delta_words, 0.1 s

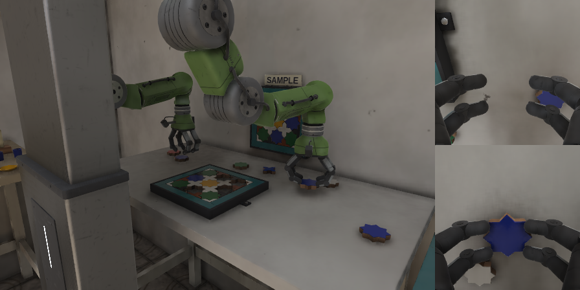R 268 328 796, 1 100 0, -93 1 36, 38, tips 18 -27 130, 18 27 130, -18 26 130, -18 -26 130. L -130 303 1053, 1 100 -1, -65 1 76, 47, tips 18 31 130, 18 -31 130, -18 -31 130, -18 32 130. Base. Camera 362, 0 25 97, 100 1 0

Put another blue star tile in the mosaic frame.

R left 37 up 21 near 2 cw 3 close 15t500507497i500489496m500488495r500512495 L left 17 down 8 away 51 tipaway 1 cw 2 close 1i500500500m500500500r500500500 B500500500
